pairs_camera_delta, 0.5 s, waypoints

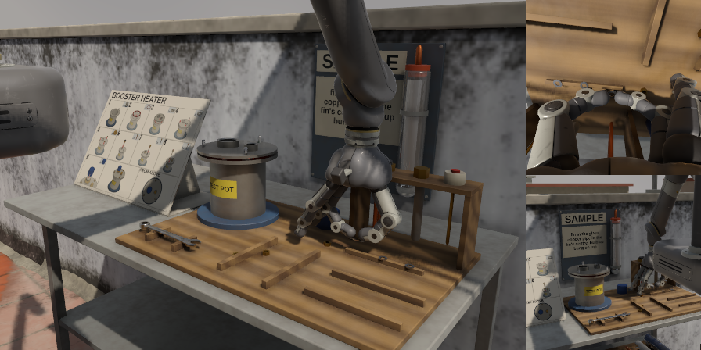R 173 115 877, -1 97 26, -80 -16 58, 7, tips 0 -18 158, 30 102 173, 0 12 160, -30 109 169. Base. Camera 385, 0 -97 -26

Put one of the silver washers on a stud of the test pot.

position x=-68 y=-103 z=+20 rotation rx=+0.4 ry=-26.8 rz=-7.5 grip=-7 thumb thumb_x=+0 thumb_y=+4 thumb_z=-2 index index_x=+0 index_y=-1 index_z=+1 middle middle_x=+0 middle_y=-6 middle_z=-3 ring ring_x=+0 ring_y=+2 ring_z=-1 | base forward=+0 left=+0 turn_left=+0.0
